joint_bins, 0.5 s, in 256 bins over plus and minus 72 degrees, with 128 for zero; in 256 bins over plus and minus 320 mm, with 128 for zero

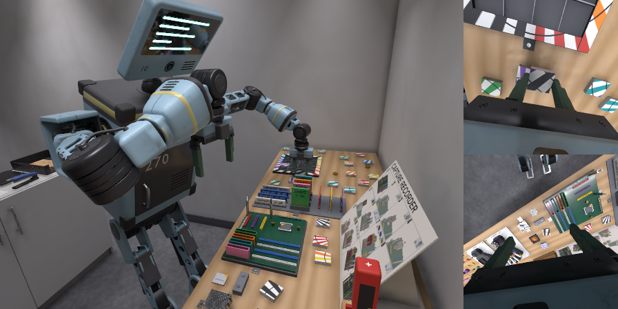R joints 111 18 -67 112 -78 111 -84, 362 -45 347, 0 0 -100, 0 100 0, 110. L joints 57 96 -69 92 94 -59 -78, 305 637 57, 0 0 -100, 96 29 0, 46. Torso joints 469. Base. Camera 809 -515 602, -60 73 -34, 78 62 -6

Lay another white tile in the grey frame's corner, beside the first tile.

128 128 128 128 128 128 128 255 134 147 95 124 153 149 92 85 128 128 128 128
